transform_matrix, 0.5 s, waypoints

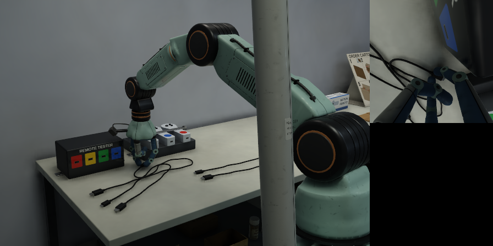R 616 60 18, 0 0 -100, 62 -78 0, 21, tips 0 28 102, 12 7 147, -11 7 147. Base. Camera -467 661 525, 78 -56 -29, -58 -82 1
matrix: 0.783 0.622 0.004 0.616 0.622 -0.783 0.002 0.060 0.004 0.001 -1.000 0.018; gripper: 0.021; thumb: 0.000 0.028 0.102; index: 0.012 0.007 0.147; middle: -0.011 0.007 0.147
base: 0.000 0.000 0.000

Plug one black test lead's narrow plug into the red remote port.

matrix: 0.783 0.622 0.001 0.613 0.622 -0.783 0.002 0.058 0.002 -0.001 -1.000 0.015; gripper: 0.020; thumb: 0.000 0.028 0.103; index: 0.012 0.009 0.148; middle: -0.010 0.007 0.146
